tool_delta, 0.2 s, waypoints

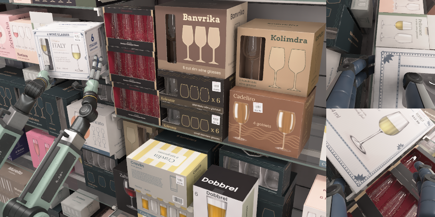R -338 494 1558, -1 -49 87, 47 -77 -43, 126, tips 0 -74 146, 12 74 147, -12 74 147. L -561 536 1657, 2 4 100, 0 -100 4, 2, tips 0 7 143, 12 -12 146, -12 -12 146. Camera 1924, -2 41 91, 100 5 0

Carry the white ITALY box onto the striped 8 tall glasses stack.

R501513482502504504490t500509503 L503499448497517500498t500476485i500526486m500526486
